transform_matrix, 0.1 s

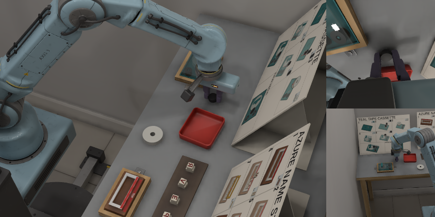R 323 -475 21, 0 -1 -100, -3 -100 1, 23. Camera -553 -801 1146, 55 29 -78, 41 -91 -6
matrix: 0.999 -0.033 0.003 0.323 -0.033 -0.999 -0.013 -0.475 0.003 0.013 -1.000 0.021; gripper: 0.023

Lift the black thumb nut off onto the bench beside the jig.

matrix: 0.999 -0.036 0.002 0.323 -0.036 -0.999 -0.011 -0.475 0.002 0.011 -1.000 0.015; gripper: 0.015
